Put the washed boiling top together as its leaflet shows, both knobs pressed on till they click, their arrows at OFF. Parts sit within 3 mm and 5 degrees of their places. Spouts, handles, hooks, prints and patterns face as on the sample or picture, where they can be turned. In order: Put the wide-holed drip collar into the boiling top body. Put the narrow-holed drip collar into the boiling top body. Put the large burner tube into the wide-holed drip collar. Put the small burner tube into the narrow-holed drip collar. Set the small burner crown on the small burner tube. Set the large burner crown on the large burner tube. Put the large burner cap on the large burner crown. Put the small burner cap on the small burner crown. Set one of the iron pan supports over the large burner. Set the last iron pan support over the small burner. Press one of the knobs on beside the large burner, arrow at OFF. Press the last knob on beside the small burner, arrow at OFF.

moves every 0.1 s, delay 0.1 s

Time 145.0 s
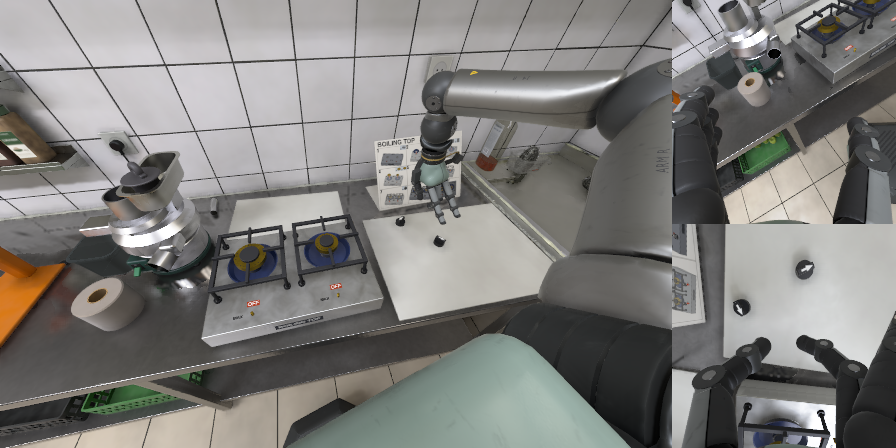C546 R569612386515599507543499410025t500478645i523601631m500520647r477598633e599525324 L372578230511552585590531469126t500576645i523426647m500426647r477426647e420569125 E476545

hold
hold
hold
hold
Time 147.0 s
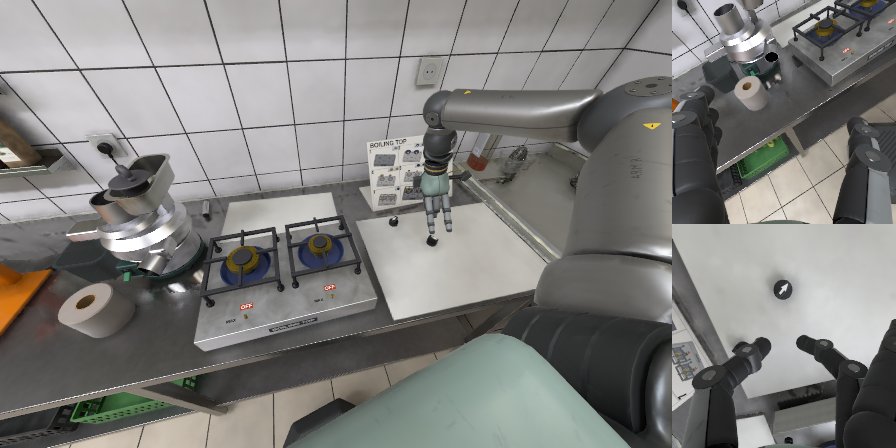C545 R577622387518598499497500400025t500478645i523601631m500520647r477598633e602532329 L373579231511551585590531470126t500576645i523426647m500426647r477426647e423569127 E476545

R511514500500518500500
R510514500501517500500
R510514499501517499500e498505503
R511514499500517499500
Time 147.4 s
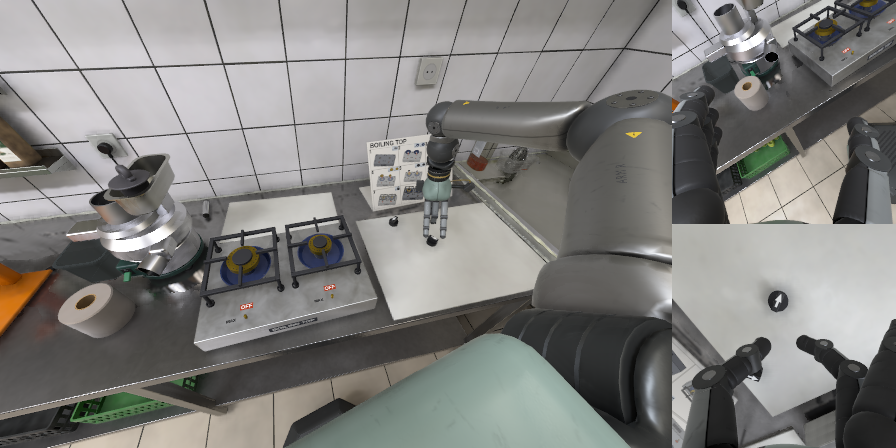C545 R581628387517598495473500404025t500478645i523601631m500520647r477598633e602535330 L373579231511551585590531470126t500576645i523426647m500426647r477426647e423569127 E476545

R510513500500517500500
R510514499500517500500
R510514499500517500500
R509512499501515500500
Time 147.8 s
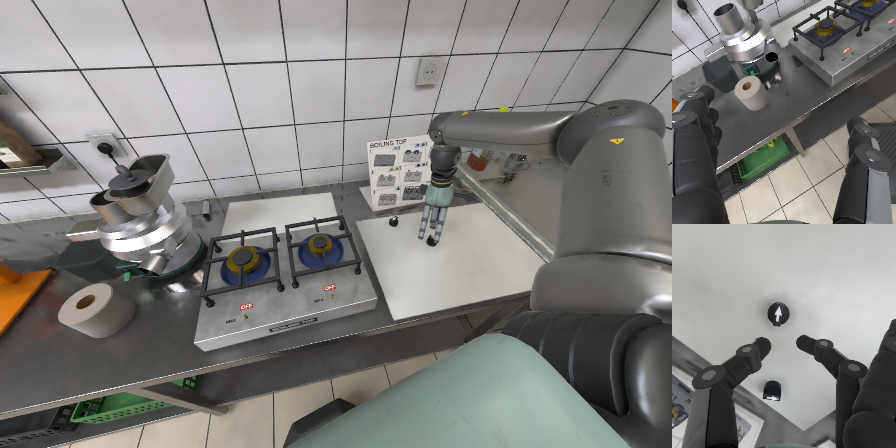C545 R585635387516598490449500414025t500478645i523601631m500520647r477598633e601538331 L373579231511551585590530470126t500576645i523426647m500426647r477426647e423569127 E476545

R508510499501513500500
R506506500500509500500
R503504500500506500500
hold
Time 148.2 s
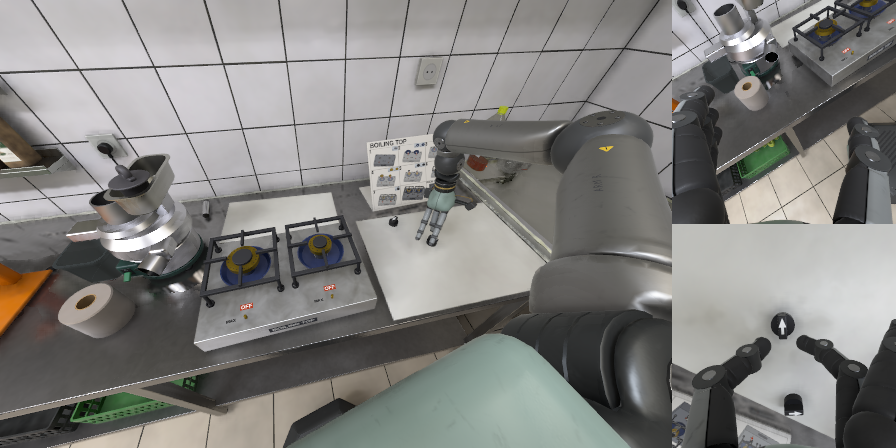C545 R589639388513598488433500426025t500478645i523601631m500520647r477598633e601542332 L373579231511551585590531470126t500576645i523426647m500426647r477426647e423569127 E476545

R501500499
hold
hold
R501505498
R501511498
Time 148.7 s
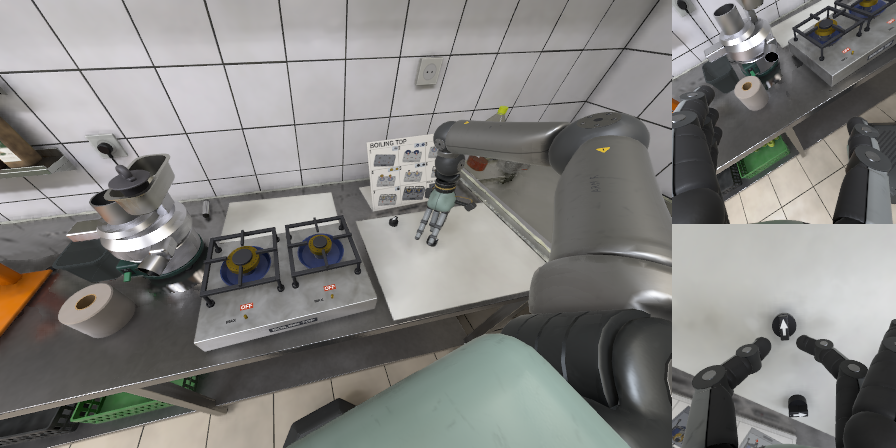C545 R589640388513598488432500427025t500478645i523601631m500520647r477598633e601542332 L373579231511551585590531470126t500576645i523426647m500426647r477426647e423569127 E476545

R502517498
R502520499
R501521499
R500517499
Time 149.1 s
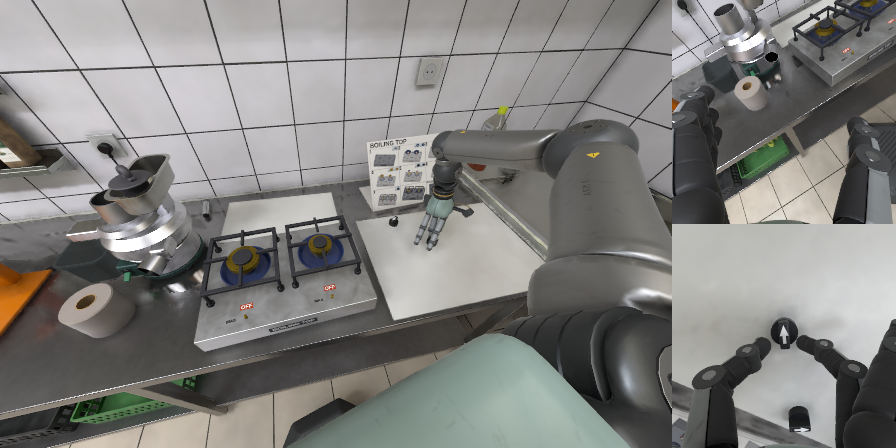C545 R590647387513598488432500427025t500478645i523601631m500520647r477598633e600546333 L373579231511551585590531470126t500576645i523426647m500426647r477426647e423569127 E476545

R500512499
R500508499
hold
Re502503499
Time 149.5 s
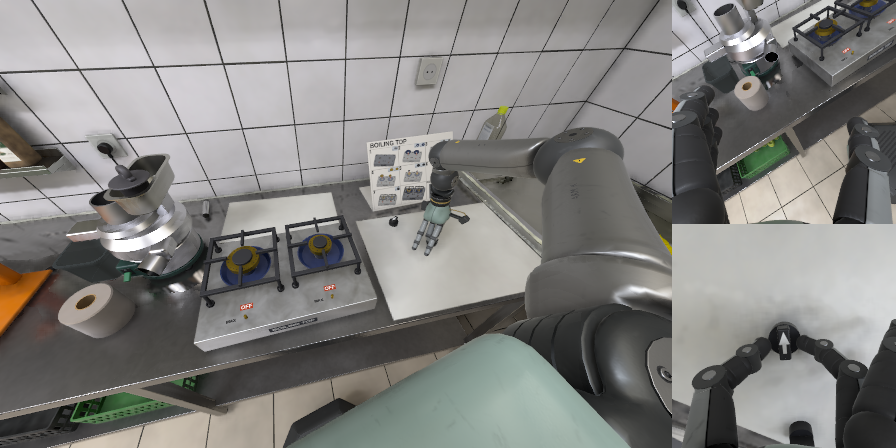C545 R590654387513598488432500427025t500478645i523601631m500520647r477598633e599549334 L373579231511551585590531470126t500576645i523426647m500426647r477426647e423569127 E476545

hold
R501500499
Rt500502500i500502498m500498500
Rt500505500m500495500
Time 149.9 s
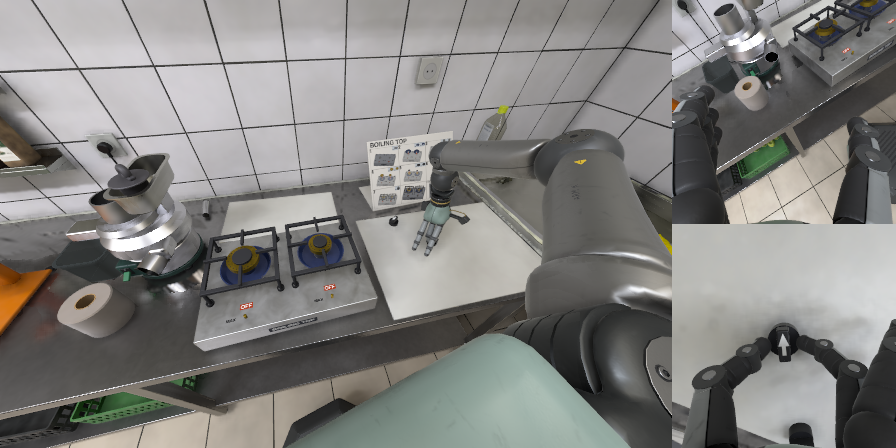C545 R590653387513598488432500427025t500478645i523601631m500520647r477598633e600549334 L373579231511551585590531470126t500576645i523426647m500426647r477426647e423569127 E476545

Rm500495500
Rt500505500m500495500
Rt500502500m500498500
Rt500511495i500501499m500482492r500503497
Rt500523489i500498501m500465480r500501500
